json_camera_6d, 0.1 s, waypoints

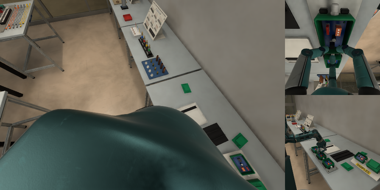R 300 290 742, -12 12 99, -97 -20 -9, 24, tips 0 -21 153, 18 11 152, -17 10 152. Base. Camera 859, 0 -43 -90
{"arm": {"position": [0.300, 0.290, 0.742], "rotation": [-0.191, 0.972, -0.137, -0.974, -0.205, -0.094], "gripper": 0.024, "thumb": [0.000, -0.021, 0.153], "index": [0.018, 0.011, 0.152], "middle": [-0.017, 0.010, 0.152]}, "base": [0.000, 0.000, 0.000]}

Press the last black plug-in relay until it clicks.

{"arm": {"position": [0.300, 0.290, 0.743], "rotation": [-0.181, 0.954, -0.240, -0.980, -0.194, -0.035], "gripper": 0.010, "thumb": [0.000, -0.012, 0.152], "index": [0.012, 0.007, 0.152], "middle": [-0.011, 0.006, 0.152]}, "base": [-0.001, 0.000, -0.001]}
